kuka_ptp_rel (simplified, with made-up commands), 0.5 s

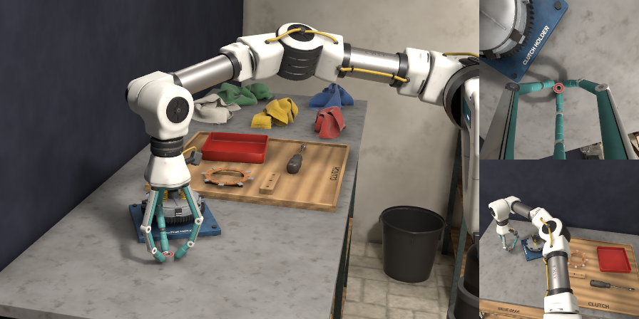R joints 109 -6 -114 51 -65 79 106, 622 167 15, 0 0 -100, -58 81 0, 24, tips 0 -19 199, 15 9 199, -16 10 199. Torso joints 259. Base. Camera 274 1241 609, 18 -92 -34, -98 -20 2

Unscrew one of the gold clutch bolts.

PTP_REL {A1 4.99, A2 1.55, A3 2.22, A4 -0.17, A5 2.27, A6 5.02, A7 2.19}
GRIP(33.0)
SET_thumb({thumb_x 0.0, thumb_y -3.5, thumb_z 0.1})
SET_index({index_x 4.0, index_y 2.3, index_z 0.6})
SET_middle({middle_x -3.2, middle_y 1.5, middle_z 0.1})
